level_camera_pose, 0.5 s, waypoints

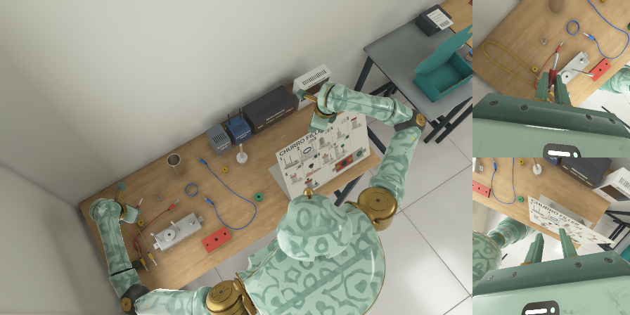R 201 1173 597, -13 99 9, 31 -4 95, 32. L -443 1372 362, 17 95 27, 91 -4 -41, 12. Base. Camera 1624, -5 92 38, 100 5 0
R550793399487599509531496595032 L389843340517595527591496459012 B500500500

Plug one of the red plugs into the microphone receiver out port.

R543797406498599515536486592032 L377816333516593534597493475000
